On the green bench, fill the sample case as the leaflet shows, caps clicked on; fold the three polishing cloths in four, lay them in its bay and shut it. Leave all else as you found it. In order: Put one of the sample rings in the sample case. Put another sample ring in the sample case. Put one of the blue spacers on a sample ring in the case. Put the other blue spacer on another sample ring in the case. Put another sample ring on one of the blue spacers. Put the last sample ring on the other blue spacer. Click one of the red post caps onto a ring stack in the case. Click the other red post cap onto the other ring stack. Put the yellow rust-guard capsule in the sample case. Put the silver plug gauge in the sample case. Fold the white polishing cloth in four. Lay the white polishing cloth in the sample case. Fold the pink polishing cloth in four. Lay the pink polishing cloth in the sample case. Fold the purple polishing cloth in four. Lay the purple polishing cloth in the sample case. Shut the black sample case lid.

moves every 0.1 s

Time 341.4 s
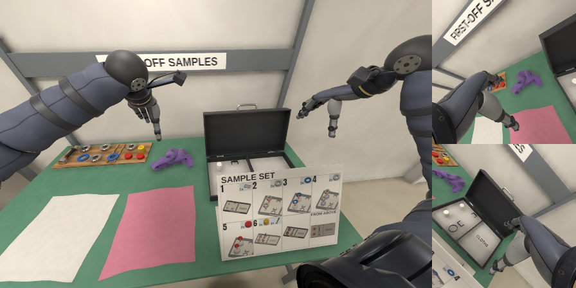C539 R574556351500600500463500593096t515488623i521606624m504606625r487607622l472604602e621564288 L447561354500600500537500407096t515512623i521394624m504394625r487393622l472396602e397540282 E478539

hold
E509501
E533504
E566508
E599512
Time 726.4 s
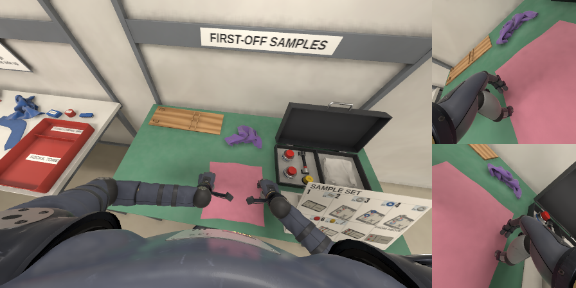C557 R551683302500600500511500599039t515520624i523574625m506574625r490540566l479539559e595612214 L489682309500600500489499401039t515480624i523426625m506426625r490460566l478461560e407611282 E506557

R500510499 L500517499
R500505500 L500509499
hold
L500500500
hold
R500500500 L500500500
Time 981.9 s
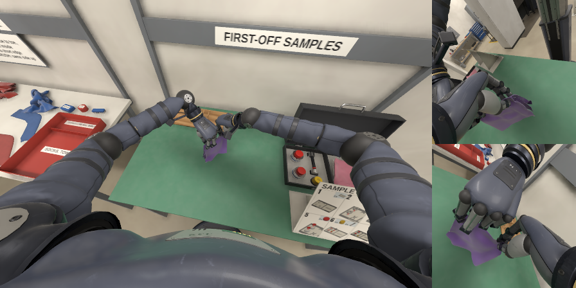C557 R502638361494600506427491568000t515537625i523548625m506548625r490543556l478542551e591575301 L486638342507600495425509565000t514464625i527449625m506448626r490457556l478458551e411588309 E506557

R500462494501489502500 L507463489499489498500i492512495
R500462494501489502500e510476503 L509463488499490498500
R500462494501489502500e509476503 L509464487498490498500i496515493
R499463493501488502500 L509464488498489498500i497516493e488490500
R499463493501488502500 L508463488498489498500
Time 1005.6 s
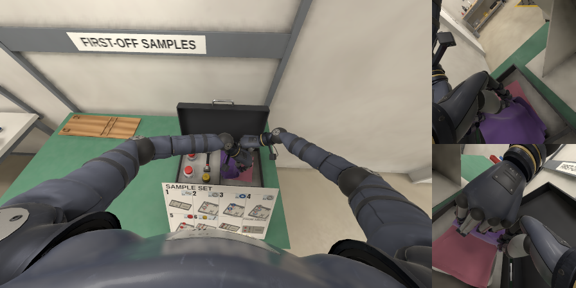C557 R529669351479598504404479517000t515538625i523548625m506548625r490543556l478542551e595595284 L528669327497600500401497517000t512464625i525453624m507449627r490457556l478458551e435595310 E506557

R508506499 L509506499501500501500
R506505499 L506504499
R504503500 L504503499500500501500
L502502500
hold
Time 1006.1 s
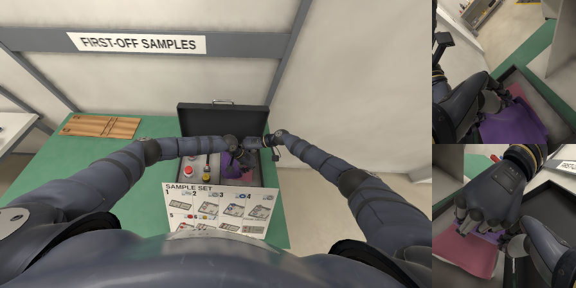C557 R533672351479598504404479517000t515538625i523548625m506548625r490543556l478542551e594596284 L531672327495600501402495517000t512464625i525453624m507449627r490457556l478458551e440596310 E506557

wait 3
R500500500
R501501500 L501500499
R503502499 L503501499
R504502499 L504502499500500501500
R505502499 L505503499
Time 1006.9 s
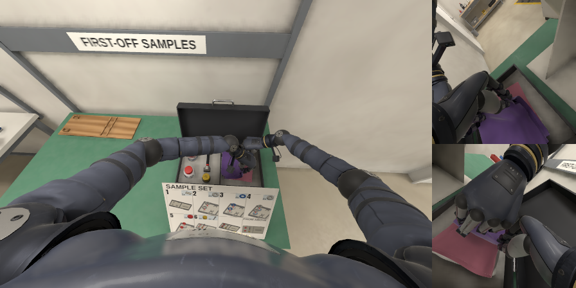C557 R534672351479598504404479517000t515538625i523548625m506548625r490543556l478542551e595596283 L532672327494600501402494517000t512464625i525453624m507449627r490457556l478458551e441596310 E506557

R505503499 L506503499
R505503499 L505503499
R504503500 L504503500500500501500
R504503500 L505503499
R504503499 L505503499501500501500
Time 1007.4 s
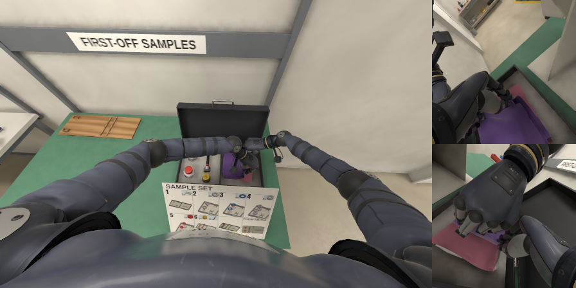C557 R536674351479598504404479517000t515538625i523548625m506548625r490543556l478542551e594597283 L535674327493600501402493517000t512464625i525453624m507449627r490457556l478458551e445597309 E506557

R505503499 L504503499
R505503500 L505503499
R504503500 L505503500500500501500
R504503500 L505503500
R505503500 L505503500
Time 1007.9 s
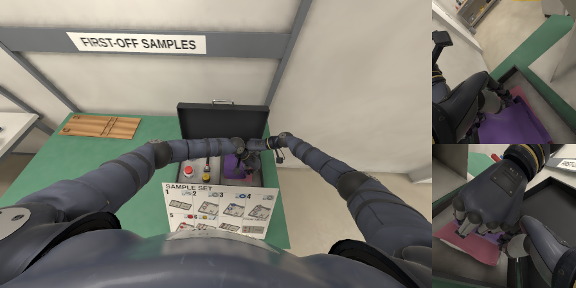C557 R539676351479598504404479517000t515538625i523548625m506548625r490543556l478542551e594597282 L538676326492600501402492517000t512464625i525453624m507449627r490457556l478458551e449597308 E506557

R505504499 L504503499500500501500
R505504499e501498501 L504503499
R504503499 L504503500501500501500
R505503500 L505503500
R504504500 L505503500500500501500
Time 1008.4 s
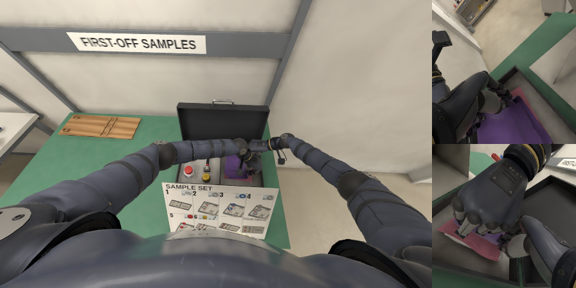C557 R541677350479598504404479517000t515538625i523548625m506548625r490543556l478542551e594597282 L540677326490600502402490517000t512464625i525453624m507449627r490457556l478458551e453597307 E506557

R504504500 L504504499
R504503499 L505503499500500501500
R504503499 L504504499
R504503500 L504503499501500501500
R503503500 L503502500
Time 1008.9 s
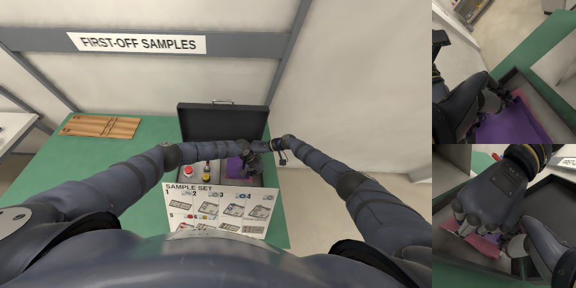C557 R544680350479598504404479517000t515538625i523548625m506548625r490543556l478542551e593598282 L542680326488599502402488517000t512464625i525453624m507449627r490457556l478458551e457598306 E506557

L502501500
hold
R500500500
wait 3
Rt504529487i496487494m498488493 Lt506467486i494510495m497517490
R500499500t502519492i499495497m499497496r500499502l500499501 L500499500t505478491i496504498m498508494r500501502l501501502
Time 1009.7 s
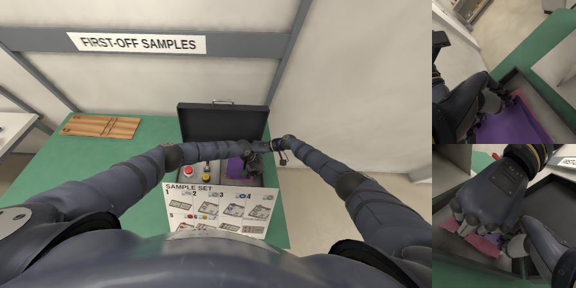C557 R544680350479598504404479517000t515538625i524547625m507548625r490543556l478542551e593598282 L543680326488599502402488517000t512464625i523452625m507449627r490457556l478458551e457598306 E506557

R500498500t501500498i501512502m500511500r500498506l501498506 Lt504498498i499489501m499492498r500502506l501503504
R501498500t500488500i501519501m500520501r501496507 L500498500t503511499i502482501m500483499r500503507l500502506
R501498500t500484500i500518500m500518501r500498507 L500498500t503514500i501483501m500484499r500501508l500501504
R500498500i499514499m500513501 L500498500t501514500i500485499m500487499l500500502
R500498500t500494500i499506499m500505500r500501503l500500502 L500498500t500506500i500494499m500495499l500500502
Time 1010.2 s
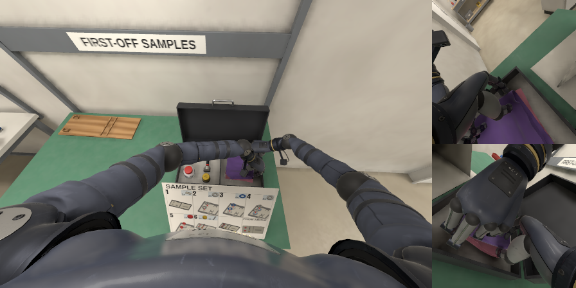C557 R544679350479598504404479517029t515524624i524568625m506569625r490540564l479540557e594598282 L543679326488599502402488517029t515476624i523432625m506431625r490460565l478460557e457598306 E506557

R500498500t500499500i499502500m500501500 L500498500t500501500m500499500
Rl500500502 L500498500r500500501
R500499499 Ll501500501
R500499499 L500499500l501500501
Rl500499501
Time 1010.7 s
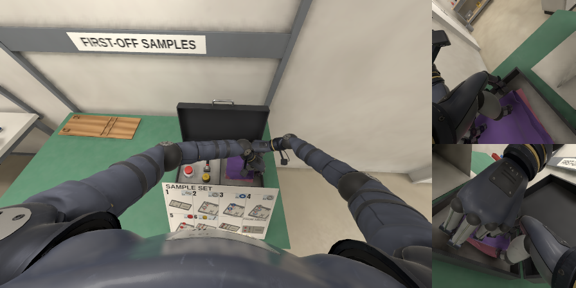C557 R544678350479598504404479517030t515524624i524569625m506569625r490541566l478540559e595597282 L543678326488599502402488517030t515476624i524431625m506431625r490460566l479460559e457597307 E506557

Ll500501501
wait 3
R501491500t500503500i500496500m500496500 L499491500t500496500i500503500m500504500e496494506
R502482500t500504500i500495500 L498483500t500495500i500504500m500505500e491491510
R502479500i500495500m500495500 L497479500m500505500
R502480499t500504500i500495500m500495500 L496479500t500496500i500504500m500505500
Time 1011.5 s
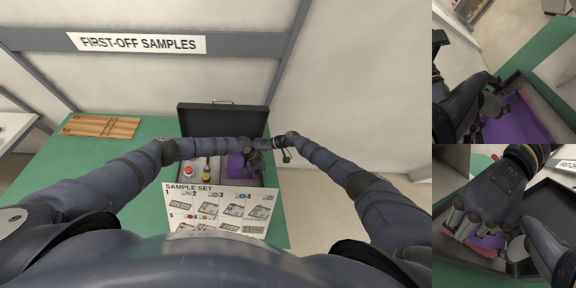C557 R545672350479598504404479517022t515528624i524565625m506565625r490541566l478539560e599595281 L542672326488599503402488517022t515471624i524434625m506435625r490460566l478461559e453594310 E506557

R502480500i500495500m500495500 L497479501t500496500i500504500m500505500
R503479500t500503500i500495500m500495500 L495479501m500505500
R510480500497504502500t500503500i500495500m500495500 L487474503499498499500t500496500i500504500m500505500
R517481500495508503500t500503500i500495500m500495500 L477469505498495499500t500496500i500504500m500505500
R518482500494509503500t499504500i500495500m500495500e515488494 L472467506497494498500t500496500i500504500m500505500
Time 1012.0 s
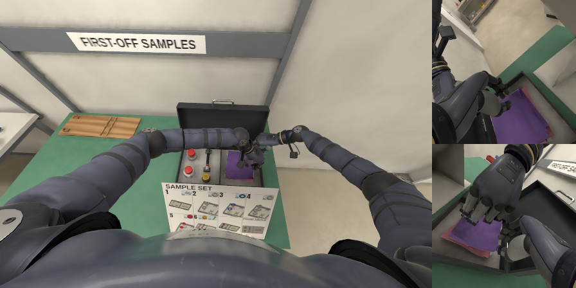C557 R549662350478597501405478523011t516532624i524557626m506558625r490541566l478539560e606590278 L536659327489599501401489513010t515466624i524440625m506443625r490460566l478461559e443589315 E506557

R517482500494508503500t499504500i500494500m500495500 L470467506497495498500t500496500i500504500m500505500e463485508
R517483501494508504500t500504500i500494500m500495500 L469468506497495498500t500496500i500504500m500505500e464484506
R517484502494509504500t500504500m500496500 L469470507496494498500t499496500i500504500m500504500e464485503
R516487502494509503500t500504500 L468473508496494498500t499496500i500504500
R515488502495509503500t500504500 L466474509497494498500t500496500i500504500
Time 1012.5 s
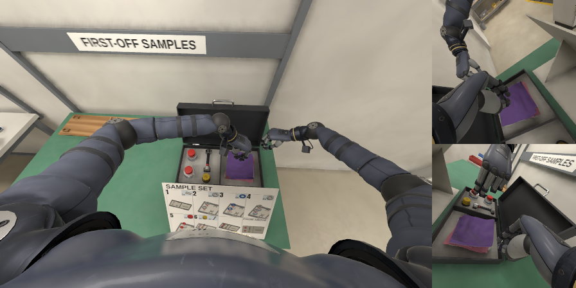C557 R558653350471596495412476541000t515538624i524550626m506551625r490541566l478539560e612585275 L520642331494600495400494503000t515461624i524446625m506449626r490460566l478461559e422582317 E506557

R513490502495509503500t500504500 L464478509496492498500t500499499i500501500m500501499
R513491502494509503500t500504500 L462482509495490497500t501492497i499503499m500504498r500500499l500499499
R513491502494509504500t501505498i499497498m500497498l501500499 L462485509494489496500t502483493i498508497m499509495r500500497l501499498
R513491503494509503500t502516494i498492497m499492496r500500498l501501498 L462486510494487496500t503474488i497512495m499513493l501499497
R513493504494509503500t502518492i497491496m499491495r500500497l501501497 L462488511494487496500t502482493i498508497m499509495r500500497
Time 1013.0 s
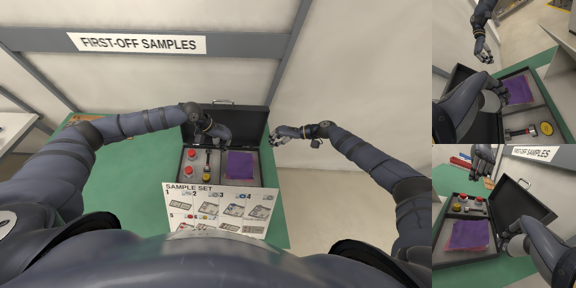C557 R566648352464593490422476557000t515542624i524549625m506550625r490541565l479539559e615582272 L500632336502599486401500484000t515456623i523449625m505451624r490460564l479460558e402578310 E506557

R513493505495509503500t501509497i499496498m499496498 L461488512494487496500t501492497i499504498m500504498r500500497l501500498
R513494504495509503500t500501500i499499499m500499500r500500497l501500497 L460489512493487496500t500502501i500500499m502498501r500500497l500500498e467489481
R511493504495509504500r500500497l500500498 L460490511493487496500t499502500i500501500r500500497l500500498
R510494505494508504500t500501499i500499500m500499500l500500498 L461491512494487495500i500501500l500500498
R509495506494508503500r500501498l500501498 L462493512494487495500m500499500r500499498l500499499
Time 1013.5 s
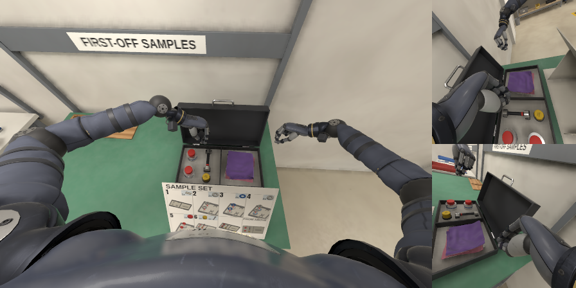C557 R572644354456589487434478572000t515541624i524550625m506550625r490540561l479540555e617581271 L479626342516596477409505460000t516456623i524446626m506452624r490460560l479460554e384573299 E506557

R507495506494509503500l500501499 L463494512494486496500r500499499
R506495506494509503500t500503499i499498499 L465496513494486496500r500499500
R505496506495509503500i499498499r499500500l500500501 L468498513494487496500l500500501
R504497506495509503500 L471499512494487496500
R503497506494509503500 L472500512494487495500
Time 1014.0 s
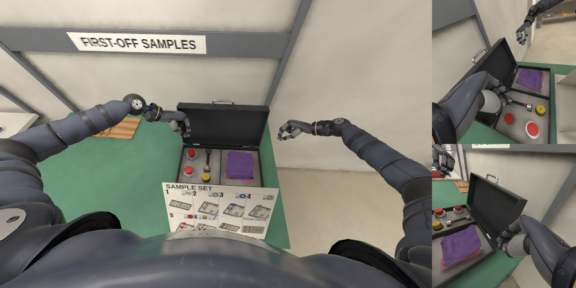C557 R574641357449585486448483584000t515541624i524550625m506549625r490541560l478541555e617580271 L461624348530591472422506438000t516456623i524447626m506451624r490459560l478459554e375570289 E506557

R502497506494509503500 L472501512494487495500
R501497506495509503500 L472502512494487496500e491494489
R501498506495509503500 L473502512494487496500i499502499r499500501e492494490
R502498506494509503500 L473503512494487495500m499499500e494496492
R502498506494509504500 L474504512494486495500e495498492
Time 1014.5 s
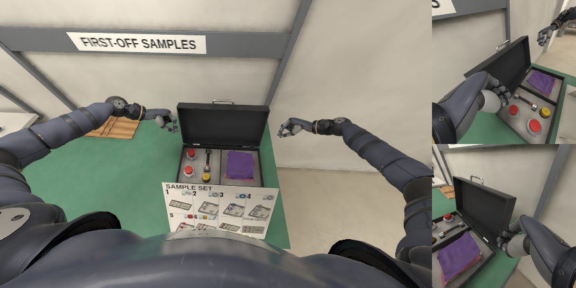C557 R575640361441580486464490593000t515541624i524550625m506549625r490541560l478541555e618579272 L447625355545584471440504420000t516456623i524447625m506451624r490459561l478459555e371568283 E506557

R502498507495509504500 L476504513494486496500
R501498507495509503500 L478504513494487496500m500499501
R501498508494508503500e500495504 L480505514494487496500
R501498509494508503500e499496506 L483505516494487496500
R501498511495509503500e499496505 L486506517494487495500
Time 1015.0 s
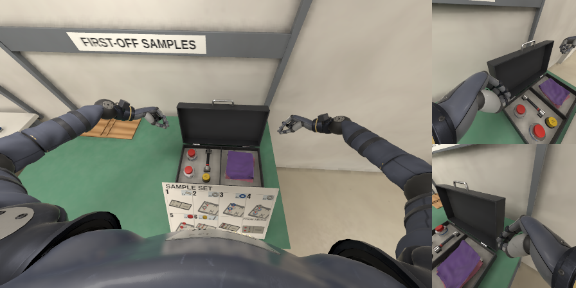C557 R576639365434574488480499598000t515541624i524550625m506549625r490541560l478541555e617578274 L436627362559577475463498407000t516456623i524447625m505451625r490459561l478459555e370568282 E506557

R501498511495509503500 L490507518494487495500
R501498513494509503500 L495508522494487496500
R500498516494509503500 L499509528495487496500
R497498522495508503500 L500511534496488497500
R495498527495508503500 L501513538496490497500
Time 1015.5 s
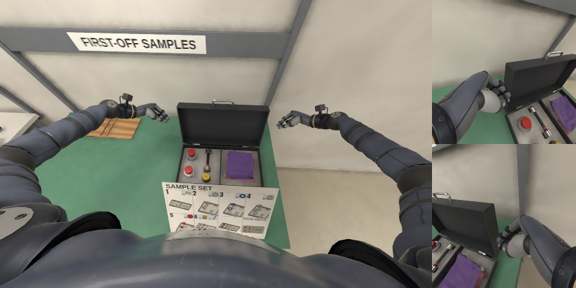C557 R575637374428569492496508600000t515541624i524550625m506549625r490541560l478541555e614577279 L433631377570569483485491402000t516456623i524447625m505451625r490459561l478459555e375573288 E506557

R493498527496506502500 L502512536497493498500
R494499523497505501500 L502511531497494499500
R496499516498504501500 L502507523498495499500
R497498510499503501500 L502505515
R499498505 L501502507500498500500
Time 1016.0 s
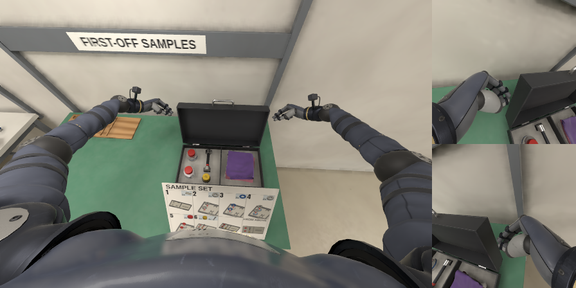C557 R572637384425566494504514599000t515541624i524550625m506549625r490541560l478541555e607577287 L434636390574566486494486401000t516456623i524447625m505451625r490459561l478459555e387579298 E506557

hold
hold
R499500500
hold
Lm501500500
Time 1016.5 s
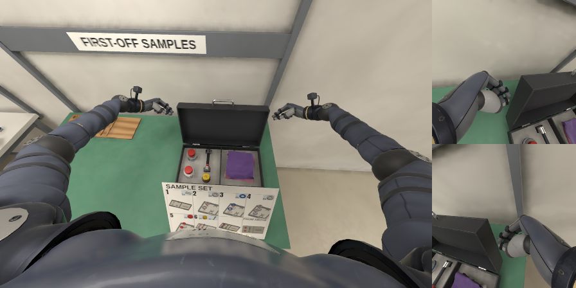C557 R572636385425566495505514599000t515541624i524550625m506549625r490541560l478541555e606577288 L434636392574566487495486401000t516456623i524447625m505451625r490459561l478459555e387579299 E506557

hold
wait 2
R498500499 L502499499
R497499499 L503499498e497495500
R496499499 L504499498e497495499
R495499498 L505498498m499500500
